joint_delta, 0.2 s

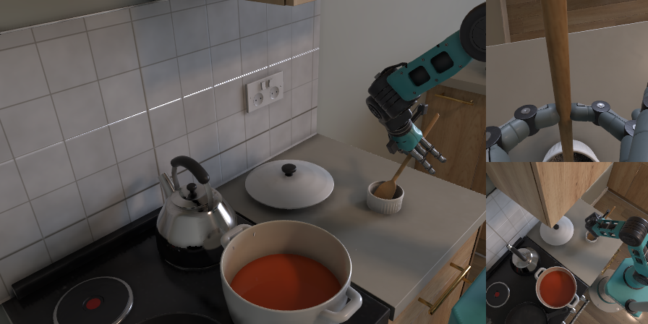R joints -5 26 116 44 39 163, 408 -141 108, -10 -55 -83, -99 12 4, 5, tips 0 -12 107, 19 73 119, 0 7 109, -19 65 122. Camera -37 840 693, 65 -57 -50, -68 -73 -5

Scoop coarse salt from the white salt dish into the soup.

R558484506406497501495t500515490i500502499m500475477r500500500
